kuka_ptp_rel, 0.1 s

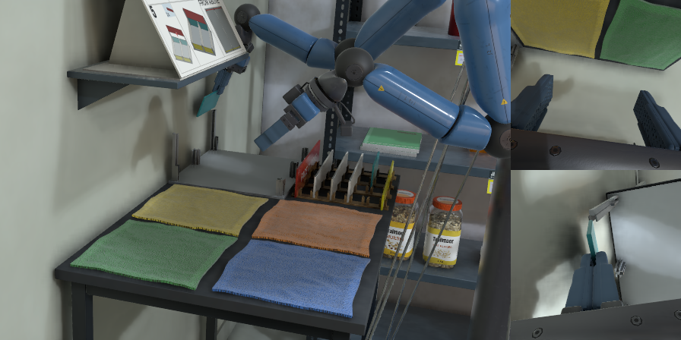R joints 9 35 75 3 -91 -99, 698 -302 1025, 34 0 -94, -94 0 -34, 4. L joints 12 -27 144 9 -72 -11, 403 250 1047, 71 0 -71, 0 100 1, 94. Torso joints 772. Base. Camera 83 1574 1395, 24 -92 -30, -96 -27 6

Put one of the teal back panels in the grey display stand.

R: PTP_REL {A1 -0.01, A2 -0.02, A3 -0.60, A4 0.00, A5 0.62, A6 -0.03}
R: GRIP(5.4)
